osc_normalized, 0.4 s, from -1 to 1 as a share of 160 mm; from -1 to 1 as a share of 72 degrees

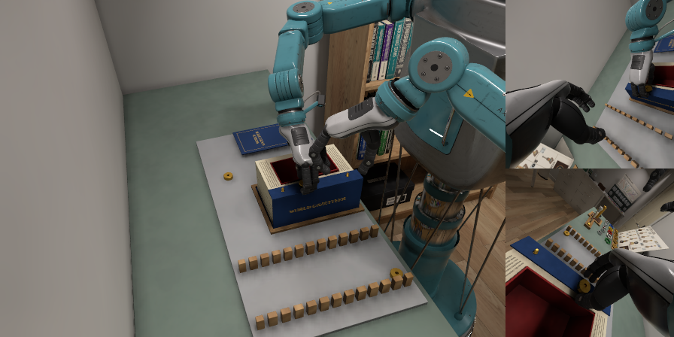R 480 52 129, 0 -1 -100, 8 100 -1, 36, tips 15 21 125, 24 72 125, 6 72 125. L 482 229 311, 0 0 -100, -90 43 0, 46, tips 15 -16 124, 24 -77 125, 7 -77 125. Base. Camera 756 698 748, -18 -75 -64, -96 28 -5

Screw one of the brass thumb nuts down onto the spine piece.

[-0.003, 0.003, 0.004, 0.004, 0.004, 0.412, 0.26, 0.000, 0.000, 0.000, 0.000, 0.000, 0.000, 0.000, 0.000, 0.000, 0.000, 0.000, 0.000, 0.000, 0.000, 0.000, 0.05, 0.000, 0.000, 0.000, 0.000, 0.000, 0.000, 0.000, 0.000, 0.000, 0.000, 0.000, 0.000]
